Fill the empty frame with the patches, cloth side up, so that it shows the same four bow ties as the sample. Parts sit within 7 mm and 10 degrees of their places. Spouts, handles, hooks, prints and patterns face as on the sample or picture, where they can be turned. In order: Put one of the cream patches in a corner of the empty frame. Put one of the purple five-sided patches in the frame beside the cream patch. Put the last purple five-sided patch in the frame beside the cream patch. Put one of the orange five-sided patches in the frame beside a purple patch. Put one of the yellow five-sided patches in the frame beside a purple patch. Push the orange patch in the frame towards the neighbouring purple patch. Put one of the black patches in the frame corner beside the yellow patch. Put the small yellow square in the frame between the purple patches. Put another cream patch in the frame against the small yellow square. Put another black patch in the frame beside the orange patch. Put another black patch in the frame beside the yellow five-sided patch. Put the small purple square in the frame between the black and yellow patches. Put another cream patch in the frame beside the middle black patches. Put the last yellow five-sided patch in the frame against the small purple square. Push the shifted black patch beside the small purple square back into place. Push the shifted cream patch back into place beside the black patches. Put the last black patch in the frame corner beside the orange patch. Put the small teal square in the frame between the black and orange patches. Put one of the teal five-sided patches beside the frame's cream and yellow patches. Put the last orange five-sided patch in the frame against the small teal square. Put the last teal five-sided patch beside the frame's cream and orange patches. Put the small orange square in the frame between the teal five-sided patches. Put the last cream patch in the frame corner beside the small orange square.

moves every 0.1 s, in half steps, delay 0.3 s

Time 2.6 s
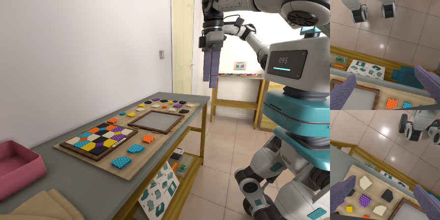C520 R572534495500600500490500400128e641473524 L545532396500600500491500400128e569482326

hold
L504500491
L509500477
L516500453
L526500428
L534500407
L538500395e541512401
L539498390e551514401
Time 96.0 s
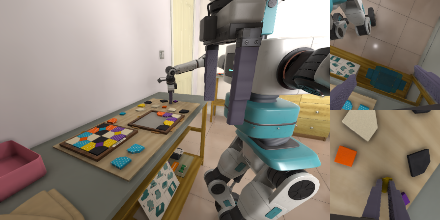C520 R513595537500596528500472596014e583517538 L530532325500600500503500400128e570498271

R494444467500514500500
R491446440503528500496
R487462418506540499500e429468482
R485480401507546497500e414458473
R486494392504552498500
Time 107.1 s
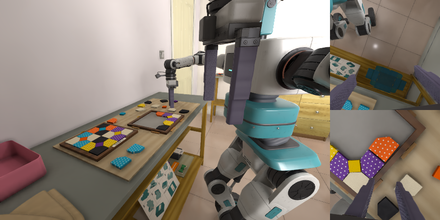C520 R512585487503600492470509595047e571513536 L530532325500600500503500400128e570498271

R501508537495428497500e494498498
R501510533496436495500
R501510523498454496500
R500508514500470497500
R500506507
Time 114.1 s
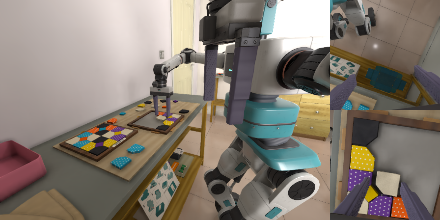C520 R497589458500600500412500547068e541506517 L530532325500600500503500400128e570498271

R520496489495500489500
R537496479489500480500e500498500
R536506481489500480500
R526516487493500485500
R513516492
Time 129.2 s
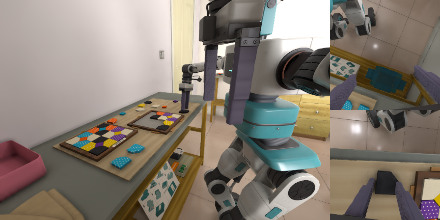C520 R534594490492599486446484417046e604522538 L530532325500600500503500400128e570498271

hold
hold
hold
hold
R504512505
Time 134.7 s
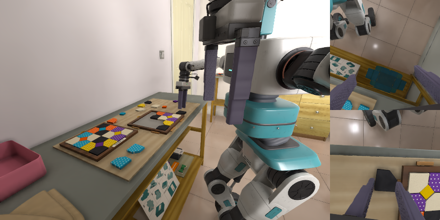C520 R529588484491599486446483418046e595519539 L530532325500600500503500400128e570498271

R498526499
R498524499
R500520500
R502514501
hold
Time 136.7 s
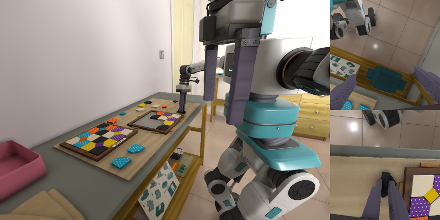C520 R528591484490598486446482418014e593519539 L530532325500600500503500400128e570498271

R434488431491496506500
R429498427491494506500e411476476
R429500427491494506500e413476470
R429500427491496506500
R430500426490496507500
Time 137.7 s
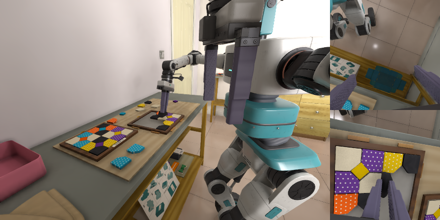C520 R494583449484594471454467417014e551510525 L530532325500600500503500400128e570498271

hold
hold
hold
hold
R502526504
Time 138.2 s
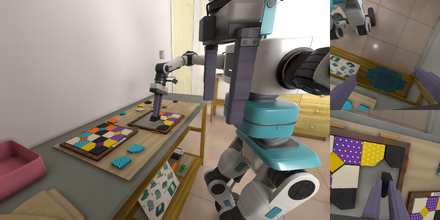C520 R488584442483593468457464417014e546511522 L530532325500600500503500400128e570498271

R503550507503502500500e495508497
R505542511515502493500
R506518512526500487500
R503508507532500483500
R498506499530500485500
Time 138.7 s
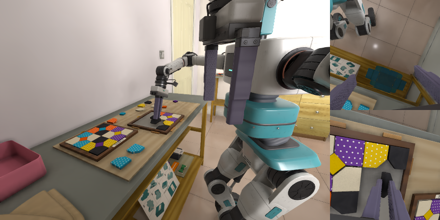C520 R489591443485595472456468416014e544512520 L530532325500600500503500400128e570498271

R498504496520500489500
hold
hold
R500504500499500502540
R500504500500500500540
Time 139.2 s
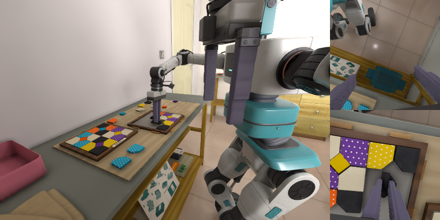C520 R489592443496600493453491412014e533508509 L530532325500600500503500400128e570498271

R500504500500500500540
R500504500500500500540
R500504500500500500540
R500500500500500500535
hold
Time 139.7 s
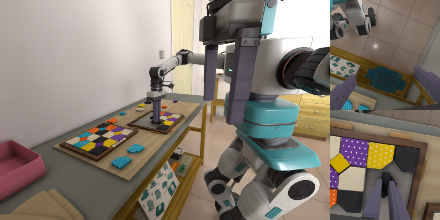C520 R489592443495600492453491412022e533508509 L530532325500600500503500400128e570498271

hold
hold
hold
R499498502
R502488504508500496500
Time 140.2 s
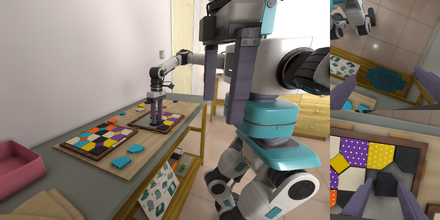C520 R489593443496600493453491412068e533508509 L530532325500600500503500400128e570498271

R504480505516500492500
R503484502512500494500
hold
hold
hold
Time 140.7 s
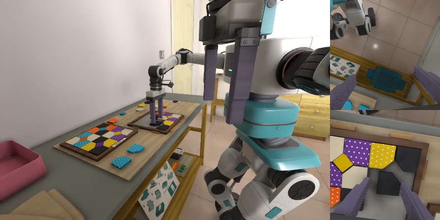C520 R489590444499600499453499412068e531506505 L530532325500600500503500400128e570498271

R508496520509500494500
R515494540518500488500
R515504538520500489500
R510516527515500493500
R507518515
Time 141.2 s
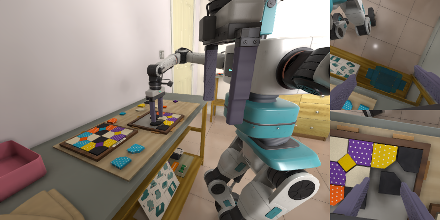C520 R490589447503600505453505412068e531505504 L530532325500600500503500400128e570498271

R503512507
R505506506
R510504510
R514504512501500498500
R516504516
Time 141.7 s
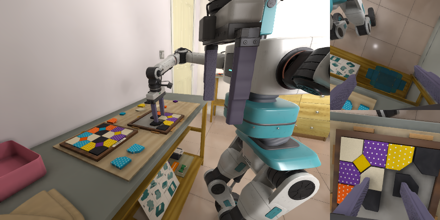C520 R492592453507599513454514413068e530506504 L530532325500600500503500400128e570498271

R516504516501502498500
R514504515
R511502513
R509502509
R504500505
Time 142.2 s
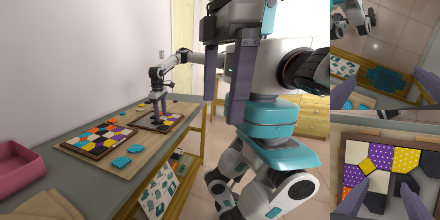C520 R496592456507599512453514413068e533506508 L530532325500600500503500400128e570498271

R502496501
R498490496500500500500
R494484491496500502500
R490484483492500504500
R489486477491500506500
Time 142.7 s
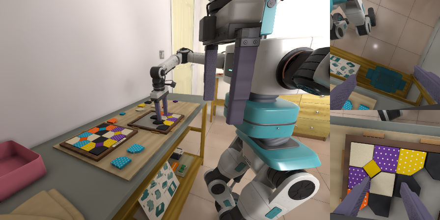C520 R497591457507599513453514413068e534506508 L530532325500600500503500400128e570498271

R492492484492500504500
Re503492502
hold
hold
hold
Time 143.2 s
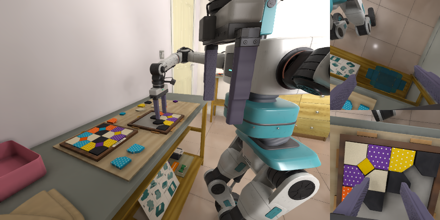C520 R495588453504600506452507412068e535504509 L530532325500600500503500400128e570498271

hold
R504500508507500497500
R508502516511500495500
R508510513511500495500
R507520510508500496500
R504520505
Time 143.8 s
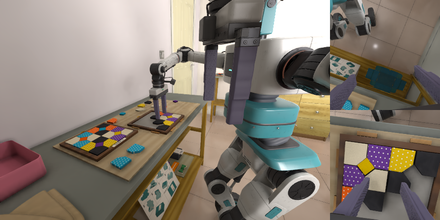C520 R496588454505599509453510413068e534504508 L530532325500600500503500400128e570498271

R500514503
R500506503
R501504506500498500500
R500502507
hold
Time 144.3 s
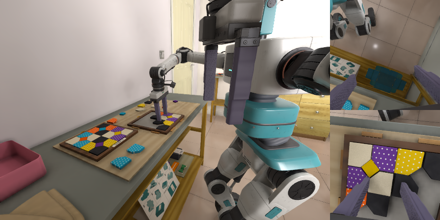C520 R497592456507599513453515413068e533505507 L530532325500600500503500400128e570498271

R499500504
R499496502
R500490497499500502500
R496484492496498502500
R492484484492500504500
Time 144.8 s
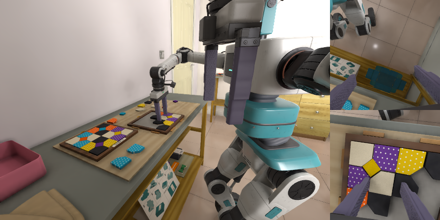C520 R497591457507599513454515413068e533505508 L530532325500600500503500400128e570498271

R489486477489500505500
R492492484
hold
R498500499499500502500
R500500500
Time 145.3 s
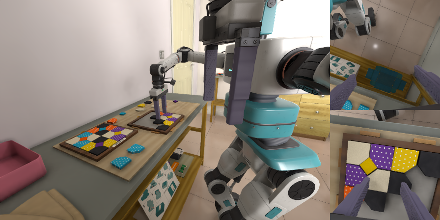C520 R495588454504600508454509412068e534504509 L530532325500600500503500400128e570498271

hold
R502500501500500500461
R505494513501502498500
R508488530501504498500
R515486555501506498500
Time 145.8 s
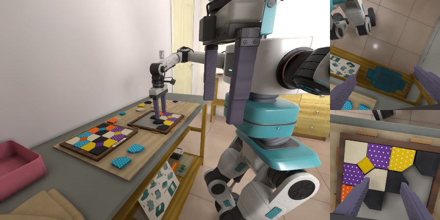C520 R495588453503600507454508412068e534504509 L530532325500600500503500400128e570498271

R523486578504510498500
R528488596505512496500
R529490604506514495500e560498550
R531492605506514495500
R531492605507514497500
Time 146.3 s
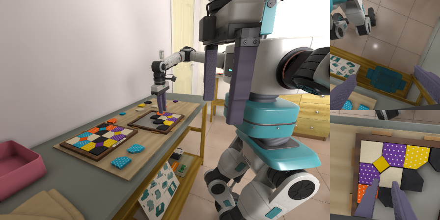C520 R499584467505599509448510415029e545504520 L530532325500600500503500400128e570498271

R530496607507514497500
R530498607506512495500
R530500607506512495500
R531504605506514495500
R531506605506514495500
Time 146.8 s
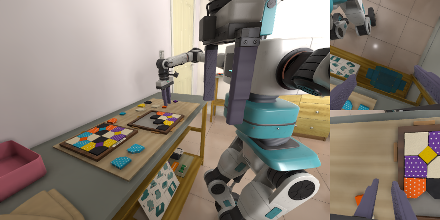C520 R507583497510599512438516423029e563508532 L530532325500600500503500400128e570498271

R530508607506514495500
R528510606505514496500
R529510604505514496500
R527512597505512496500
R523514585505510496500
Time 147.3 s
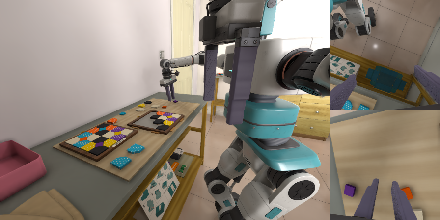C520 R516584529517597515429522433029e578514537 L530532325500600500503500400128e570498271

R517514563505508496500
R511514540
R506508519503502500500
hold
R500500500
